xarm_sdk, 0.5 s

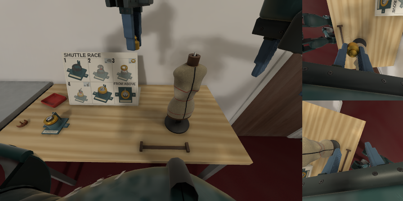R 308 -162 390, 28 -31 -91, -75 -66 0, 57. L 408 122 398, 0 2 -100, 99 -15 0, 25. Base. Head 11 43. Camera 111 17 485, 72 14 -68, 20 -98 0
right.set_servo_cartesian([307.8, -162.2, 389.8, -180.0, -24.9, -48.4])
right.set_gripper_position(439)
left.set_servo_cartesian([407.5, 121.7, 398.1, -179.7, -1.1, 81.5])
left.set_gripper_position(195)
base.move(0.0, 0.0, 0.0)
head.move(11.4, 43.0)

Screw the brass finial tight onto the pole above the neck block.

right.set_servo_cartesian([307.5, -162.9, 389.8, -179.9, -24.8, -48.4])
left.set_servo_cartesian([407.1, 121.2, 398.4, -179.8, -1.1, 81.5])
left.set_gripper_position(10)
base.move(28.1, -61.8, -12.9)
